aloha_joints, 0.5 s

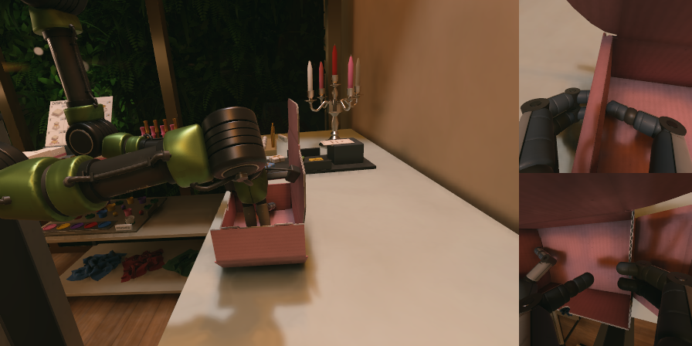R joints -3 11 89 57 -90 94, 553 -62 67, 10 30 -95, 4 -95 -30, 28, tips 0 -23 129, 12 22 131, -12 22 131. L joints -7 -5 94 39 -49 69, 583 131 12, 68 11 -72, 9 -99 -7, 9, tips 0 10 124, 12 -16 129, -12 -16 129. Torso joints 704. Base. Camera 579 -550 331, -4 95 -31, 100 2 -8
[-0.126, -0.086, 1.646, 0.680, -0.862, 1.207, 0.07, 0.000, 0.010, 0.124, 0.012, -0.016, 0.129, -0.012, -0.016, 0.129, -0.055, 0.197, 1.548, 0.995, -1.566, 1.648, 0.23, 0.000, -0.023, 0.129, 0.012, 0.022, 0.131, -0.012, 0.022, 0.131, 0.704, 0.000, 0.000, 0.000]

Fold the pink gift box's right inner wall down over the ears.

[-0.093, -0.091, 1.650, 0.756, -0.883, 1.113, 0.04, 0.000, 0.009, 0.124, 0.012, -0.013, 0.127, -0.012, -0.013, 0.127, 0.094, 0.152, 1.798, 1.024, -1.733, 1.647, 0.35, 0.000, -0.029, 0.129, 0.012, 0.029, 0.131, -0.012, 0.030, 0.131, 0.703, 0.000, 0.000, 0.000]
